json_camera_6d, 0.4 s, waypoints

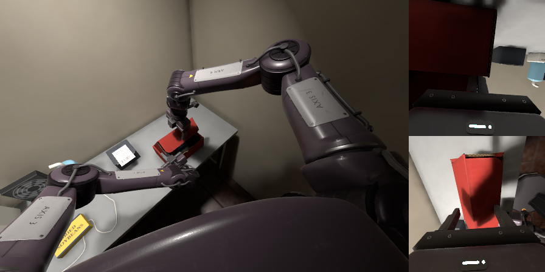R -132 -24 692, -20 52 83, 69 67 -25, 80. L -205 94 718, -69 -40 60, -70 59 -41, 2. Base. Camera 738, 0 -59 -81
{"right": {"position": [-0.132, -0.024, 0.692], "rotation": [0.694, -0.527, 0.491, 0.693, 0.675, -0.255], "gripper": 0.080}, "left": {"position": [-0.205, 0.094, 0.718], "rotation": [0.191, 0.705, 0.683, -0.698, 0.587, -0.411], "gripper": 0.002}, "base": [0.000, 0.000, 0.000]}

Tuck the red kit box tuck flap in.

{"right": {"position": [-0.137, -0.021, 0.706], "rotation": [0.700, -0.519, 0.491, 0.703, 0.622, -0.345], "gripper": 0.080}, "left": {"position": [-0.205, 0.094, 0.718], "rotation": [0.193, 0.703, 0.685, -0.696, 0.590, -0.409], "gripper": 0.000}, "base": [0.000, 0.000, 0.000]}
